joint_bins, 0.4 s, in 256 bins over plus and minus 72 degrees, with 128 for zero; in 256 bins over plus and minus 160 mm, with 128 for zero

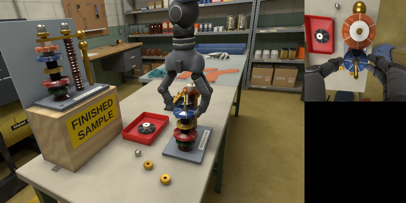R joints -16 130 2 131 -53 17 -16, 522 -493 1047, 0 -1 -100, -93 36 0, 65, tips 0 -45 176, 15 43 178, -15 43 178. Torso joints 703. Base. Camera 560 31 1306, 11 -91 -41, -99 -8 -8

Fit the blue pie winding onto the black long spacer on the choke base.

127 127 128 128 128 127 128 84 128 128 128 128 128 128 128 128 128 128 128 128 128
